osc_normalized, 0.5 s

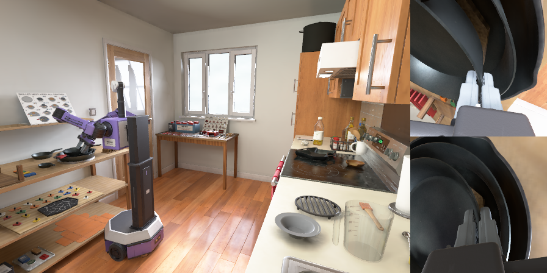R 528 65 86, 18 54 -82, 65 -69 -31, 7. L 370 151 87, 35 44 -83, -93 18 -31, 8. Base. Camera -1265 1535 574, 34 -92 -19, -94 -34 0

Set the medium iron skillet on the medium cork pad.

[0.000, -0.002, -0.033, 0.001, 0.005, 0.006, 1.00, 0.004, -0.003, -0.037, 0.000, 0.000, 0.000, 1.00, 0.000, 0.000, 0.000]
